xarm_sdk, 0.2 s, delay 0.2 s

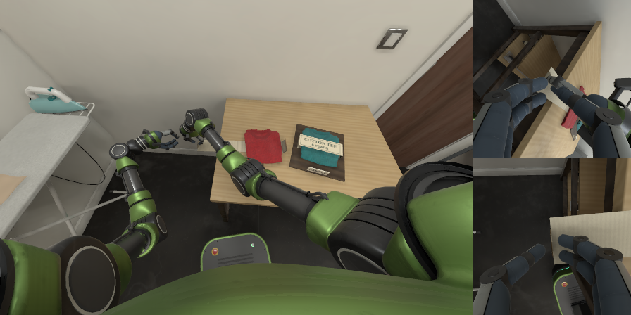R 675 130 43, 18 -10 -98, -17 -98 7, 16, tips 0 -17 145, 12 16 146, -12 16 147. L 654 226 104, 43 -64 -64, 35 -54 77, 12, tips 0 15 145, 12 -14 147, -12 -14 147. Base. Camera 102 -8 766, 51 -8 -85, -15 -99 0
right.set_servo_cartesian([674.8, 130.3, 42.9, 176.2, -11.0, -9.0])
right.set_gripper_position(110)
right.move_thumb(0.0, -17.4, 145.4)
right.move_index(11.5, 16.0, 146.4)
right.move_middle(-11.5, 15.9, 146.7)
left.set_servo_cartesian([654.2, 226.1, 104.0, 130.0, -0.2, 33.8])
left.set_gripper_position(80)
left.move_thumb(0.0, 14.9, 145.4)
left.move_index(11.5, -14.1, 146.5)
left.move_middle(-11.5, -14.1, 146.9)
base.move(0.0, 0.0, 0.0)

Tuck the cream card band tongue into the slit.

right.set_servo_cartesian([675.5, 132.1, 41.0, 175.9, -11.2, -9.1])
right.set_gripper_position(116)
right.move_thumb(0.0, -17.7, 145.5)
right.move_index(11.5, 16.6, 146.4)
right.move_middle(-11.5, 16.4, 146.6)
left.set_servo_cartesian([653.6, 226.3, 102.4, 130.0, 0.1, 34.1])
left.move_thumb(0.0, 14.9, 146.0)
left.move_index(11.5, -14.4, 146.6)
